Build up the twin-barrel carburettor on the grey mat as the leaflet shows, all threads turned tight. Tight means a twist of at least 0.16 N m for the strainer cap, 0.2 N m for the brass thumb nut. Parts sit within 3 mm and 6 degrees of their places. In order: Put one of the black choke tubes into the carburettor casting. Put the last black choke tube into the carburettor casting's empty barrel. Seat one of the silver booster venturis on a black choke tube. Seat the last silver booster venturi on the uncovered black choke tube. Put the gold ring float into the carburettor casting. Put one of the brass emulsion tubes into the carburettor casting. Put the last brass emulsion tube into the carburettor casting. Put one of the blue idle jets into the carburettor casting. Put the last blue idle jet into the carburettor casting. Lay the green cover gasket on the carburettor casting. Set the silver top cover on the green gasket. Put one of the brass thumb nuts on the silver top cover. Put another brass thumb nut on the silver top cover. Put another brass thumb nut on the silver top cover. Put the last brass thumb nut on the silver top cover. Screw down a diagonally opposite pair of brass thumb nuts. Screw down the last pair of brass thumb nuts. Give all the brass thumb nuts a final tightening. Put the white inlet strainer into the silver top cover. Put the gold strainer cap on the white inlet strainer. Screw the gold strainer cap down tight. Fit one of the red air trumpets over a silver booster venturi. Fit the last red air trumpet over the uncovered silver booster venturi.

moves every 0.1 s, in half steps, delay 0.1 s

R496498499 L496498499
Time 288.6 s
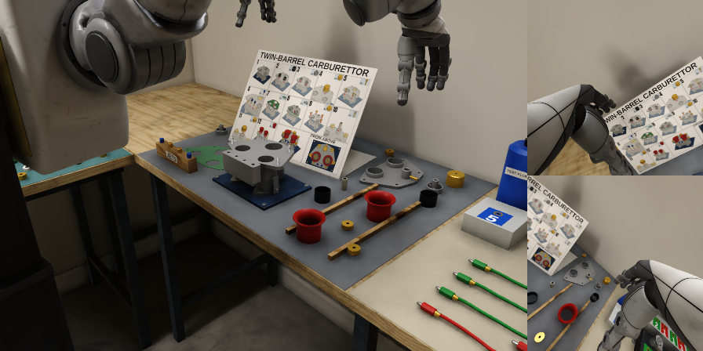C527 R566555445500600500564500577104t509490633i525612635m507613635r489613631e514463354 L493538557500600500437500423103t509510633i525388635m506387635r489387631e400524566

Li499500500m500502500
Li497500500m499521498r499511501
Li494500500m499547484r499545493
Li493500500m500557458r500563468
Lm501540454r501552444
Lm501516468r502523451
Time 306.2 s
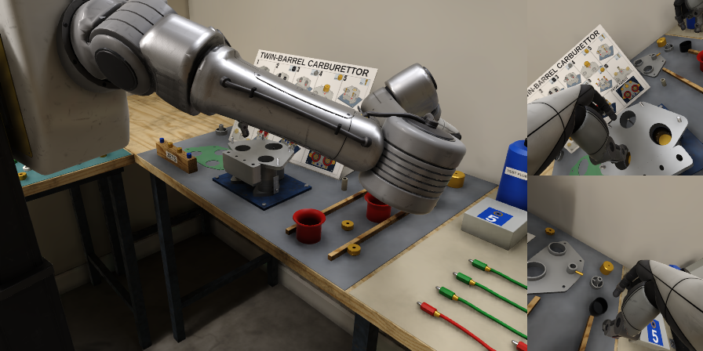C527 R590610470499600500588501548024t514521633i517576634m506547579r489544570e542559372 L492594506500600500424500434031t513482634i516416635m507453580r489457571e416531558

R511532509t499493501 L462488597
R503512502502502497500 L461490599e410480534
L460494601e412476528
L462496602e412480523
L462498602e418486517
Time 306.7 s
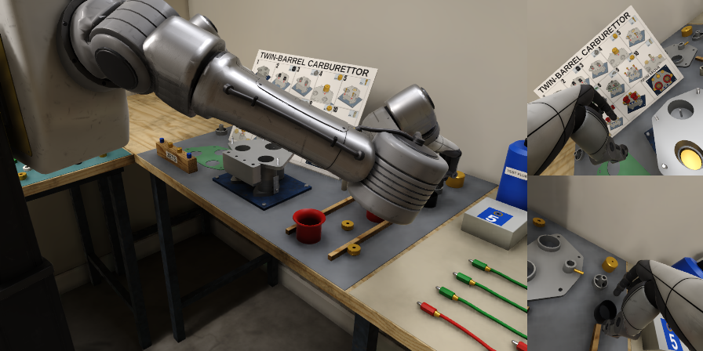C527 R593619473500600500590500544031t513518634i517583635m507547580r489544571e541565377 L482592534500600500424500435031t513482634i516416635m507453580r489457571e391525569

L462500602e422484513
L461506602
L461510599
L461514599
L461520599
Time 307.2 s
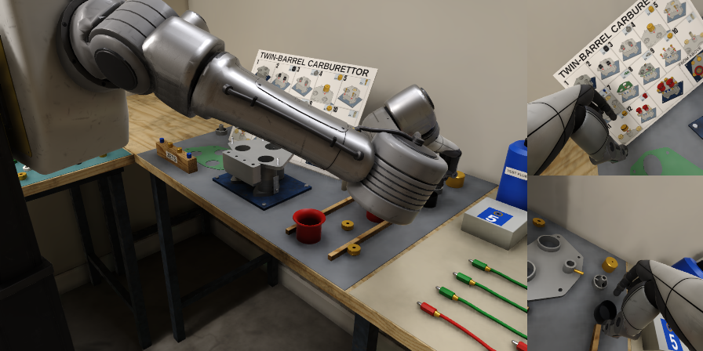C527 R593619473500600500590500544031t513518634i517583635m507547580r489544571e541565377 L472593561500600500424500435031t513482634i516416635m507453580r489457571e369521572

L464530596e460504502
L464542591e473508499
L470556578e481528498
L474572563e491546498
L482578542e500552497
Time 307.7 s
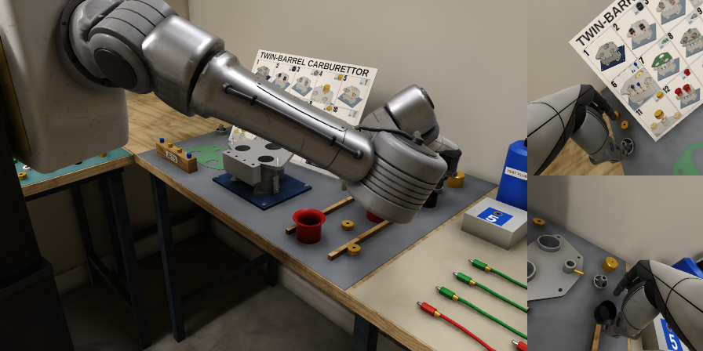C527 R593619473500600500590500544031t513518634i517583635m507547580r489544571e541565377 L463603586500600500424500435031t513482634i516416635m507453580r489457571e359524571

L491570521e510546497
L495548506e510536497
L497518498
hold
hold
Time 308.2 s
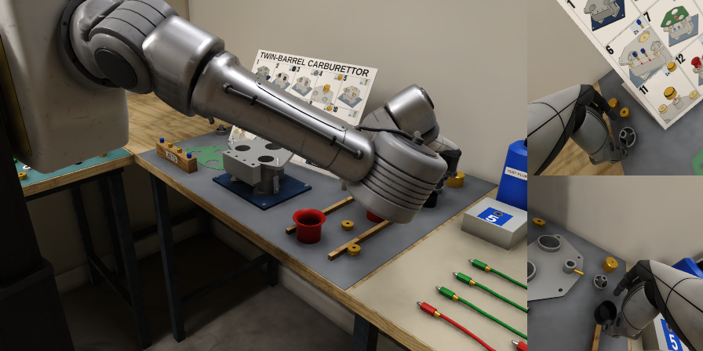C527 R593619474500600500590500544031t513518634i517583635m507547580r489544571e541565377 L461618593500600500424500435031t513482634i516416635m507453580r489457571e359533571

hold
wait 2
R497496498 L498500499
hold
L498498499
hold
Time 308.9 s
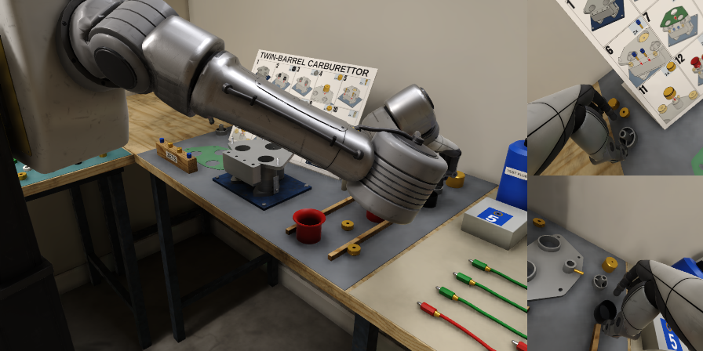C527 R593619473500600500590500544031t513518634i517583635m507547580r489544571e541565377 L461618593500600500424500434031t513482634i516416635m507453580r489457571e359533571

hold
R498508499 Lt500498500i500502500
R498520499 Lt501495500i500506500
R497522498 Lt502492500i500509500
R497518498 Lt502490500i500510500
R498510499500500500500 Lt501497500i500505500
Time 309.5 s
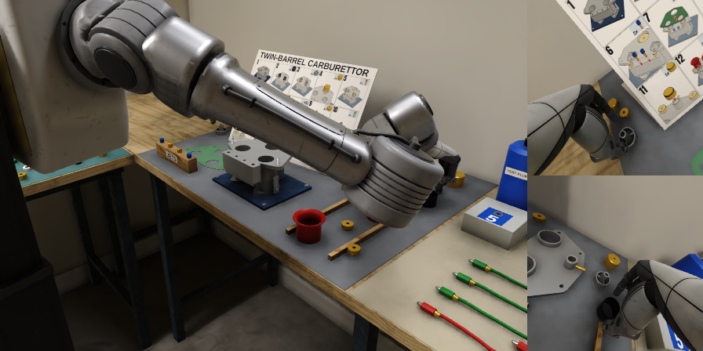C527 R593623473500600500590500544031t513518634i517583635m507547580r489544571e540567377 L461618593500600500424500434021t514476634i517423636m507453580r489457571e359533571

Lt501497500i500504500
Lt500501500i500501500
Lt500496499i500506499m500500499r500500499
Rt501503500i500499500 Lt500499500i499501500m500501500r501500500
Rt501506500i500496500 Li500501500m500500501
Lt500495499i500505498m500500499r500500499
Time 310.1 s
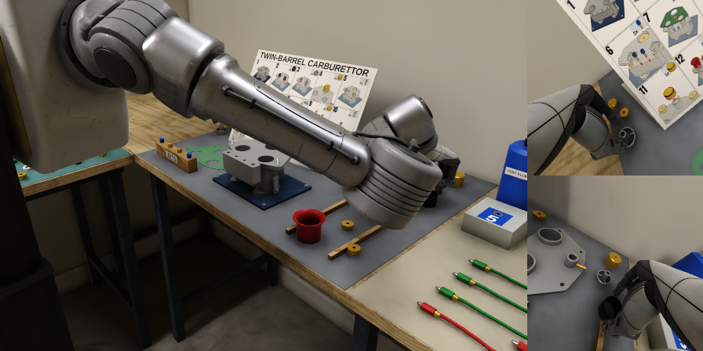C527 R593624473500600500590500544030t513519634i517583635m507547580r489544571e540567377 L461618593500600500424500434013t515471634i517430635m507453580r489457571e359533571

Rt501504500i500496500 Lt500500501i500499500m500499500r499500500
Rt501504500i500496500 Lt500500501
Lm500500501r500500501
Rt501504500i500496500
Rt500502500i500498500
